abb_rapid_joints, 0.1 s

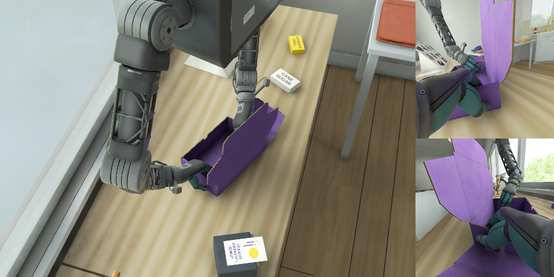R joints 19 30 -121 64 -7 34 55, -60 -108 32, -66 23 -71, 13 97 20, 0, tips 27 45 122, 21 55 125, 4 51 125, -12 47 121. L joints -9 38 -68 74 -72 43 74, -19 130 32, -46 -20 -87, 5 97 -25, 10, tips 14 -35 123, 20 -60 125, 4 -62 124, -13 -63 121. Torso joints 661. Base. Camera -539 909 1455, 34 -52 -78, -85 -53 -2
T_ROB_R: MoveAbsJ [19.1,30.1,-121.1,64.3,-7.4,34.4,54.8], vmax, fine, tool0;
T_ROB_R: g_MoveTo 0.0;
T_ROB_R: Set_thumb [27.2,45.0,121.9];
T_ROB_R: Set_index [21.4,55.3,125.4];
T_ROB_R: Set_middle [4.0,51.0,124.7];
T_ROB_R: Set_ring [-11.6,46.9,120.7];
T_ROB_L: MoveAbsJ [-8.9,38.4,-67.7,73.7,-72.3,42.7,73.9], vmax, fine, tool0;
T_ROB_L: g_MoveTo 10.3;
T_ROB_L: Set_thumb [14.3,-35.4,123.0];
T_ROB_L: Set_index [20.4,-59.8,124.8];
T_ROB_L: Set_middle [3.9,-61.7,124.1];
T_ROB_L: Set_ring [-12.7,-63.4,121.1];
Set_torso [661.4];
Set_base [0.0,0.0,0.0];

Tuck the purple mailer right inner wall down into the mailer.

T_ROB_R: MoveAbsJ [18.9,28.9,-121.1,62.2,-7.1,35.2,55.5], vmax, fine, tool0;
T_ROB_R: Set_thumb [20.8,73.4,106.1];
T_ROB_R: Set_index [19.3,34.2,115.5];
T_ROB_R: Set_middle [4.7,42.2,119.9];
T_ROB_R: Set_ring [-11.2,44.4,119.6];
T_ROB_L: MoveAbsJ [-8.9,38.6,-67.6,73.9,-72.2,42.7,73.9], vmax, fine, tool0;
T_ROB_L: g_MoveTo 14.5;
T_ROB_L: Set_thumb [14.8,-32.4,123.0];
T_ROB_L: Set_index [21.2,-62.9,124.8];
T_ROB_L: Set_middle [3.9,-64.7,124.2];
T_ROB_L: Set_ring [-12.7,-67.5,121.1];
